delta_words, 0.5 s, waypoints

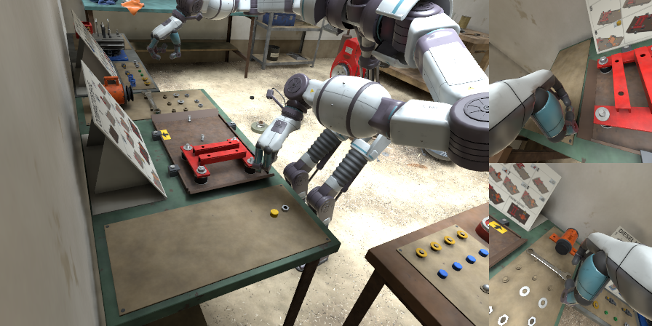R -287 431 1329, 0 100 0, -85 0 -53, 23, tips 24 28 133, 25 88 135, 9 54 93. L 127 543 760, 0 100 0, 52 1 86, 5, tips 24 -39 133, 27 -74 135, 9 -55 81. Base. Camera 608, 7 57 82, 99 -12 0

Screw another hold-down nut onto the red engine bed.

R right 0 tipaway 0 open 1t500500500i500501500m500500500 L left 15 up 2 away 47 cw 5 close 5t501497499i501503499m500500500 B500500500
